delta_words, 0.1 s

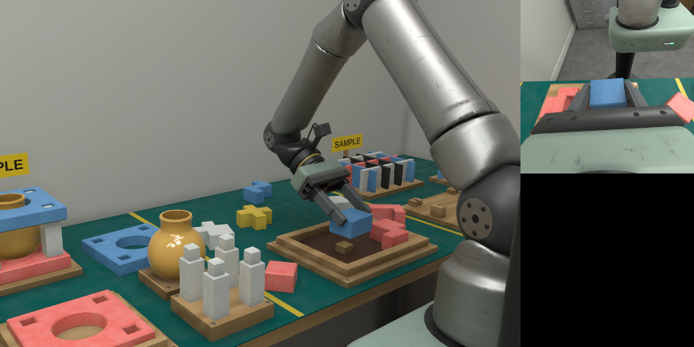R 178 339 959, 58 53 -62, -73 0 -68, 63. Base. Camera 440, 1 27 96, 100 -2 0

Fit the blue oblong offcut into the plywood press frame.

R right 1 down 9 near 15 cw 4 close 1 B500500500
